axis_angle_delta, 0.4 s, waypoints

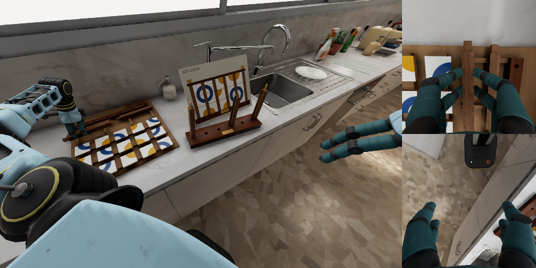R 380 -157 1243, 0 0 -100, 0 100 0, 112, tips 19 -66 131, 19 66 131, -19 66 131, -19 -66 131. L 185 754 989, -20 10 -97, 43 90 0, 13, tips 19 13 130, 19 -17 131, -19 -14 130, -19 12 130. Base. Head 32 49. Camera 119 43 1466, 56 34 -75, 52 -85 0

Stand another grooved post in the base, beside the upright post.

right position: 0.0 0.0 0.0; rotation: 0.70 -0.71 0.05 0.1
left position: 9.0 -8.5 5.7; rotation: 0.10 -0.64 0.76 15.4; gripper: 0.0; thumb: 0.0 -2.7 -1.6; index: 0.0 4.1 -2.9; middle: 0.0 3.8 -2.7; ring: 0.0 -3.5 -2.4
base: 0.0 0.0 0.0
